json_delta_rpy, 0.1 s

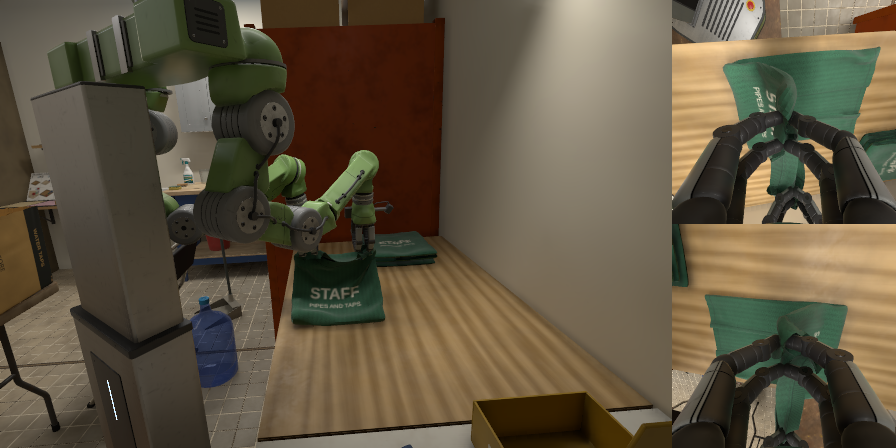R 490 -164 195, 12 12 -99, -70 -69 -17, 0, tips 18 -9 145, 18 7 144, -18 4 143, -18 -5 144. L 379 -47 195, 20 -5 -98, 81 57 13, 1, tips 18 9 145, 18 -8 144, -18 -8 144, -18 8 144. Base. Camera -365 -718 533, 77 59 -25, 60 -80 -5

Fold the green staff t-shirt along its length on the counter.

{"right": {"position": {"x": 1.3, "y": 1.6, "z": -0.7}, "rotation": {"roll": 0.0, "pitch": 0.1, "yaw": -0.3}}, "left": {"position": {"x": 1.6, "y": 2.0, "z": -0.3}, "rotation": {"roll": 0.0, "pitch": 0.0, "yaw": 0.3}, "grip": 0.00}}
